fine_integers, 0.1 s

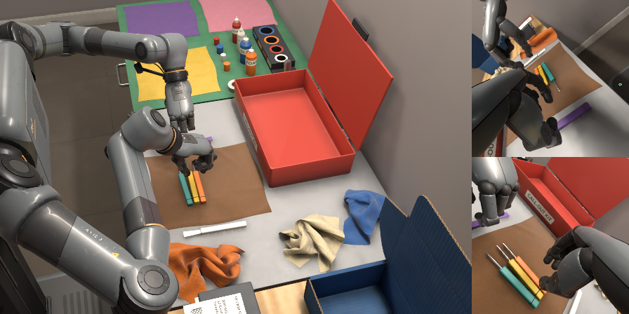R 437 -35 88, 1 0 -100, 97 25 1, 21, tips 17 28 123, 25 66 125, 6 66 125, -13 40 66. L 432 135 55, 1 -1 -100, 2 100 -1, 13, tips 17 -26 107, 26 -67 109, 6 -44 75, -13 -40 67. Base. Camera 300 -844 971, 20 67 -72, 96 -28 1
43717,-3499,8845,19141,24785,59,2137,1653,2789,12339,2522,6573,12456,560,6579,12463,-1312,4040,6647,43169,13522,5508,333,31266,-102,1338,1750,-2578,10726,2583,-6741,10908,560,-4392,7470,-1311,-4026,6658,0,0,0

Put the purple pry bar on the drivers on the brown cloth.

44174,-5187,9232,17481,25987,67,2142,1646,2728,12337,2575,6575,12456,560,6552,12461,-1337,4094,6585,43166,13512,5500,333,31264,-93,1324,1746,-2627,10700,2564,-6727,10843,560,-4390,7403,-1352,-4058,6615,-1,0,-5
